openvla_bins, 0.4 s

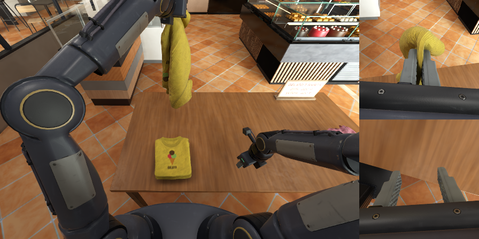R 287 191 642, 0 54 84, 92 -33 21, 51. L -14 -380 517, 23 -44 87, 97 18 -16, 6. Base. Head 0 49. Camera 1592, 0 -66 -75

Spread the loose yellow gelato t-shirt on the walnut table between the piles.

126 128 128 128 128 128 119 126 128 128 128 128 128 13 128 111 128 128 128
